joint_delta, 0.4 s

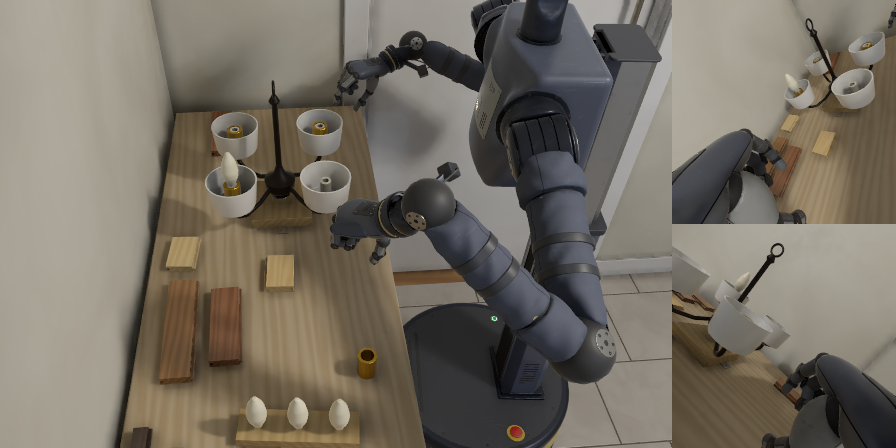R joints -29 24 35 131 79 -55 -40, 393 -324 963, 47 24 -85, 76 38 53, 32, tips 15 14 124, 15 79 126, 6 44 74, -10 40 66, -21 39 60. L joints -16 66 46 131 97 -83 -4, 369 340 1120, 7 -11 -99, -82 56 -12, 32, tips 15 -14 124, 15 -79 125, 6 -44 74, -10 -40 66, -21 -39 59. Torso joints 737. Base. Camera 389 1093 1894, 2 -72 -69, -100 -3 0

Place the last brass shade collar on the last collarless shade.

R499499499499499501498500t500500500i500500500m500500500r500500500l500500500 L430405539496401429425500t500500500i500500500m500500500r500499499l500500500 T501 B500500500
